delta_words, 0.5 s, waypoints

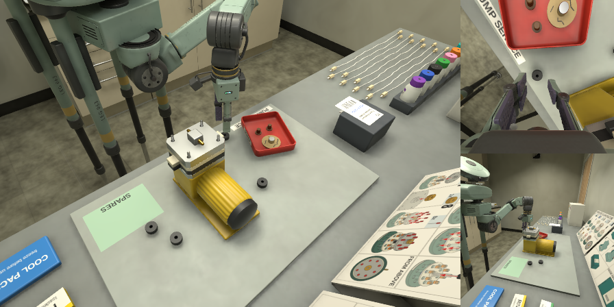R -5 493 574, 0 100 1, 20 1 -98, 40. Base. Camera 574, 1 74 67, 100 -2 0

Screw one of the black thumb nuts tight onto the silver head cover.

R left 1 down 44 ccw 4 B500500500
